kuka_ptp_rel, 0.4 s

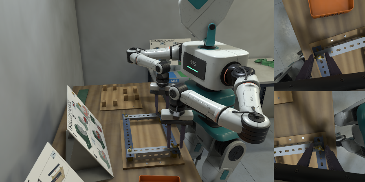R joints 85 28 -89 132 -94 92 -136, 278 -73 76, 0 0 -100, -87 50 0, 43. L joints 73 57 -74 129 -96 97 136, 351 218 76, 1 -1 -100, 92 -40 1, 43. Torso joints 375. Base. Camera 797 987 728, -30 -86 -41, -94 34 -2

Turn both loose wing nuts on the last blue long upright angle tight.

R: PTP_REL {A1 0.27, A2 0.07, A3 -0.37, A4 -0.17, A5 0.17, A6 -0.47, A7 -26.58}
R: GRIP(2.6)
L: PTP_REL {A1 0.74, A2 -0.15, A3 -0.86, A4 -0.19, A5 0.31, A6 -0.22, A7 26.79}
L: GRIP(2.5)
